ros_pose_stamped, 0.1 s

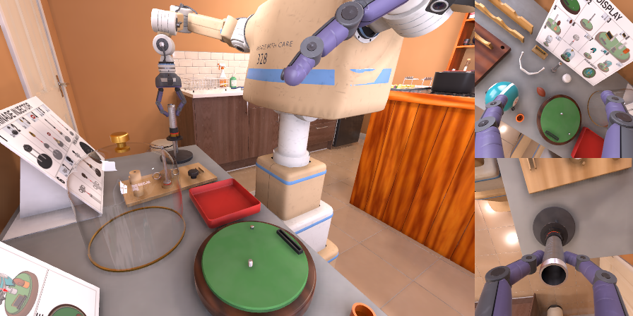R 317 -347 972, 0 0 -100, 98 -19 0, 22, tips 0 -19 145, 0 19 145. L 345 436 1114, 55 3 -83, 54 -78 33, 126, tips 0 75 146, 0 -74 147. Base. Camera 520 516 1139, -46 -80 -39, -87 50 1
right_pose: {position: {x: 0.3170, y: -0.3466, z: 0.9721}, orientation: {x: -0.771, y: -0.637, z: 0.001, w: 0.000}}
right_gripper: {position: 0.0215}
right_thumb: {thumb_x: 0.0000, thumb_y: -0.0194, thumb_z: 0.1447}
right_index: {index_x: 0.0000, index_y: 0.0187, index_z: 0.1455}
left_pose: {position: {x: 0.3447, y: 0.4360, z: 1.1138}, orientation: {x: 0.901, y: 0.323, z: 0.278, w: 0.082}}
left_gripper: {position: 0.1261}
left_thumb: {thumb_x: 0.0000, thumb_y: 0.0746, thumb_z: 0.1460}
left_index: {index_x: 0.0000, index_y: -0.0741, index_z: 0.1465}
base: {forward: 0.0000, left: 0.0000, turn_left: 0.000}

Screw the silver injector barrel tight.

right_pose: {position: {x: 0.3170, y: -0.3463, z: 0.9710}, orientation: {x: -0.772, y: -0.636, z: 0.001, w: 0.001}}
right_gripper: {position: 0.0066}
right_thumb: {thumb_x: 0.0000, thumb_y: 0.0026, thumb_z: 0.1347}
right_index: {index_x: 0.0000, index_y: -0.0153, index_z: 0.1274}
left_pose: {position: {x: 0.3448, y: 0.4361, z: 1.1138}, orientation: {x: 0.901, y: 0.323, z: 0.278, w: 0.082}}
base: {forward: 0.0001, left: 0.0002, turn_left: 0.000}
